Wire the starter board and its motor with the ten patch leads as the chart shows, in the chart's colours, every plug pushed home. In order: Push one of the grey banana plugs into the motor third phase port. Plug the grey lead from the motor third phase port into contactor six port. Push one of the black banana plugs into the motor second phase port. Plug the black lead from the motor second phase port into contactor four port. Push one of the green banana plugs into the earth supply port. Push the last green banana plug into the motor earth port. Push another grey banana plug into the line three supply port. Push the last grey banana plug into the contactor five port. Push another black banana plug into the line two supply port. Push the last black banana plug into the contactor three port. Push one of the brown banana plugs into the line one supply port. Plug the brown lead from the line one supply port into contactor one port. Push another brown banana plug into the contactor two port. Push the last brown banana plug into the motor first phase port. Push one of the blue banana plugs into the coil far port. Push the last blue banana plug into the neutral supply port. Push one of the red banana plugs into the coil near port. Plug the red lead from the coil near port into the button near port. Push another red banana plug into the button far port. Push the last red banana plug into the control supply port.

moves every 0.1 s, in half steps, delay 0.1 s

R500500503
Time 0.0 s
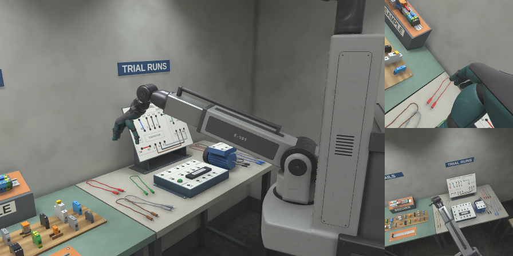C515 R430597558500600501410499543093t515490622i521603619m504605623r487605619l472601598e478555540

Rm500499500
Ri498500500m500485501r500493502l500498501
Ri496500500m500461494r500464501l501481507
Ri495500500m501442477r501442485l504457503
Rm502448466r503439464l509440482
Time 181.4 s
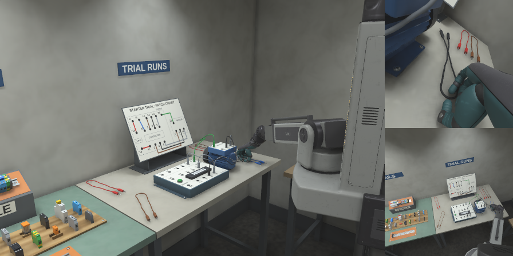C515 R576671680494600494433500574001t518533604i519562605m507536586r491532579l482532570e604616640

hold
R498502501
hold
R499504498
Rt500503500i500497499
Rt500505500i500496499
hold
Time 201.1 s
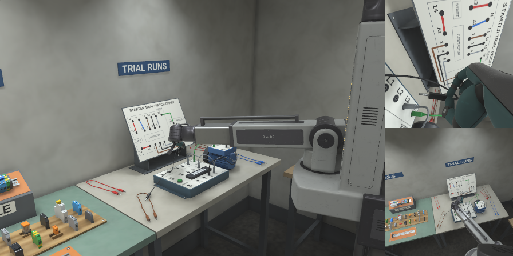C515 R487632636549565558437480575000t515540604i520551602m507533575r492529568l483530560e505597576

R525560531m500500497r500500496l501500498
R514552517503502497500m500500497l501500498
R506530508i501495496
Rt503504498i501497497
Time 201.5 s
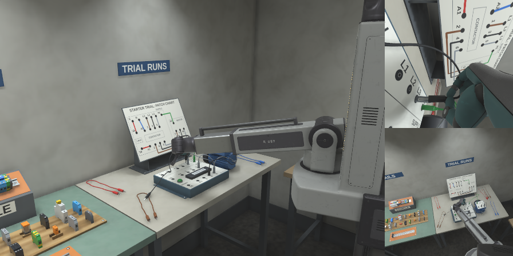C515 R492643642555560559440479577000t515540604i520551602m507533572r492529565l483531558e506611581

R498502501t503503499i501497498m500500501r499500500l501500502
Rm500500503r499500501l501500503
R498500501m499500504r499500502l501500504
Rr500500502
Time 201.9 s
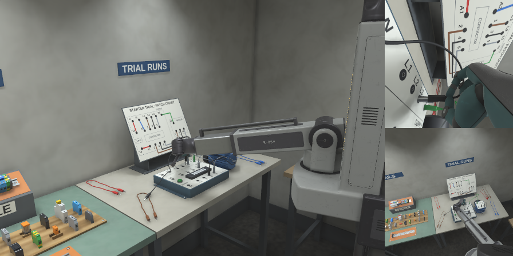C515 R492644642554560559440479577000t516540604i521551602m507533573r492529566l483531559e506613581

Rm500500503
R498500501l501501502
hold
hold
R500500500r499500500l501500501
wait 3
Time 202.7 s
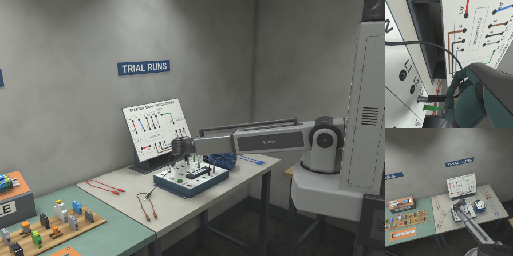C515 R492644641554560559440479577000t516540604i521551602m507533576r492529569l483531561e506612581

hold
hold
hold
hold
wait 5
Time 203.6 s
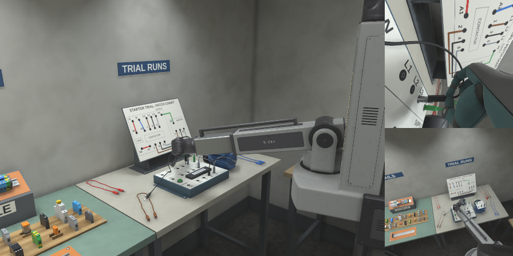C515 R492644641554560559440479577000t516540604i521551602m507533576r492529569l483531562e506612581

hold
hold
hold
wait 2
R496502498508502507500
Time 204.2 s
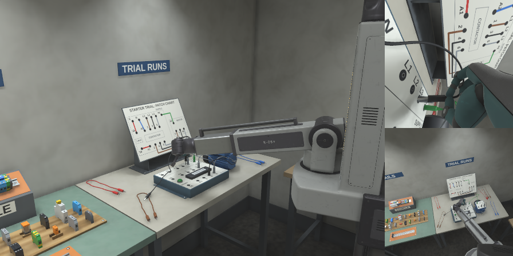C515 R492644641554560559440479577000t516540604i521551602m507533576r492529569l483531562e506612581

R493502495517504515500
R493504495522504518500
R493504495519504518500
R495502497512502511500
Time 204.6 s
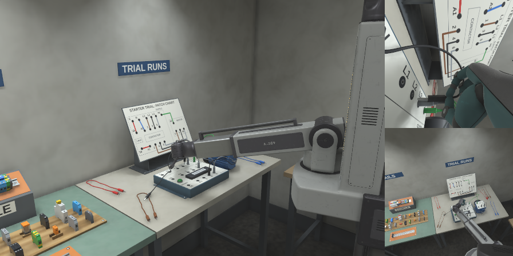C515 R491644641551558563443469576000t516540604i521551602m507533576r492529569l483531562e506617578

hold
hold
hold
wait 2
R501502502
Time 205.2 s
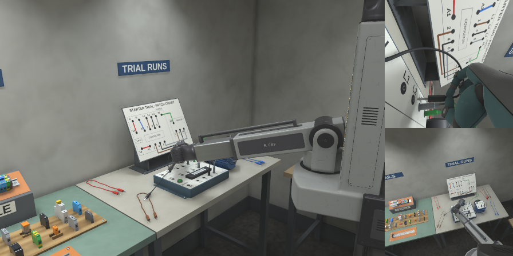C515 R490644640548557566446459574000t516540604i521551602m507533576r492529569l483531562e506619577

hold
hold
R500500503
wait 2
R498504501502500499500
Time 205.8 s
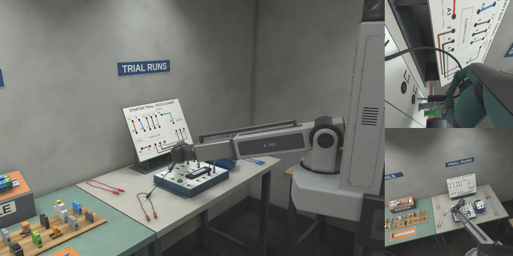C515 R490645640548557566446459574000t516540604i521551602m507533576r492529569l483531562e506619577

R498508501503500500500
R500508500
R500508500
R498506501
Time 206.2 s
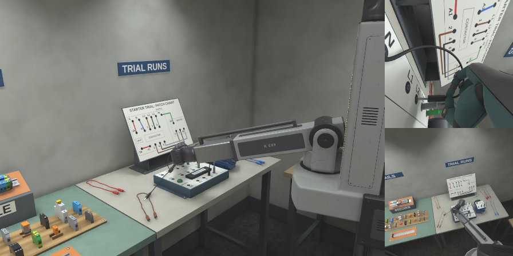C515 R490646640548556567446458573000t516540604i521551602m507533576r492529569l483531562e506621577

R497506500498502501500
R496506495494502505500
R494504492488500507500
R491504492486498509500r500500499
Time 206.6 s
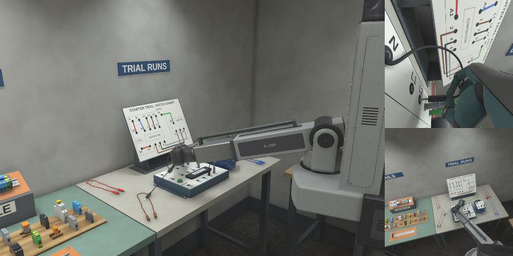C515 R489647639547559565448459575000t516541604i521551602m507533576r492529569l483531562e505621577

R492508493489500509500t502504498i499497497m500500499r500500498l501500500
R498512501492500506500i500496497m500500498r500500497l501500499
R503514507t503505498m500500497r500500496l501500498
R506514511t503506497i501494496m500500496r500500496l501500497
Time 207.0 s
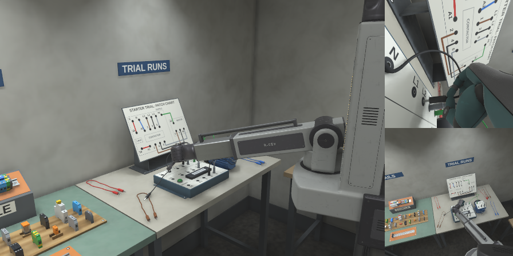C515 R488648638544566561449462577000t515541603i521551602m507533575r492529568l483531561e505618577

R505514509t504504498i500496497r500500496
R500510503t504504499i500496498
R496510498i500495498
R496508498t504505499m500500499
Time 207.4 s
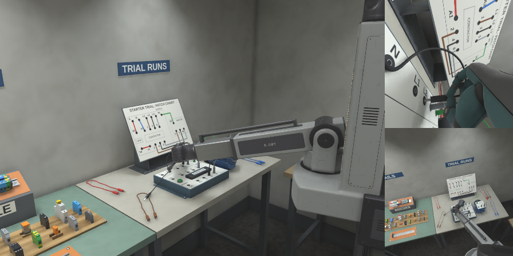C515 R488649638543566561449462577000t514542601i520550601m507533572r492529564l483530558e506618577

hold
Rm500500499l501500500
Rt503505498i501496497
Rt503503499i501497498m500500502r499500500l501500502
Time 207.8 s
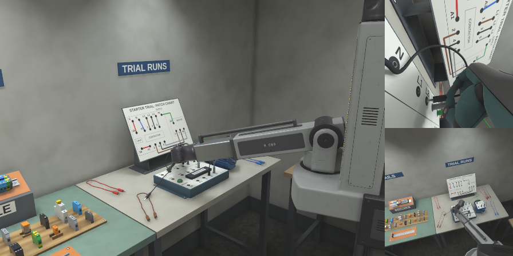C515 R488649638544566561449462577000t515541603i520550602m507533571r492529564l483530558e506619577

Ri501498498m500500503r499500501l501501503
Rt502505498
Ri500497497m500500501l501500501
Rt502506497m500500499r500500498l501500500
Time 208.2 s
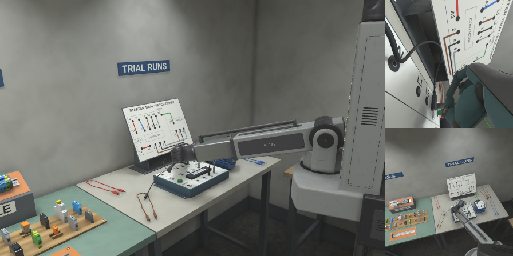C515 R488650638544566561449462577000t516541603i521551601m507533573r492529566l483531559e506619577

Ri500496497m500500498r500500497l501500499
Rm500500497l501500499
Rt502502499i499499499m500500497r500500497l501500498
Rt502500500i499500500m500500501r500500499l501500501
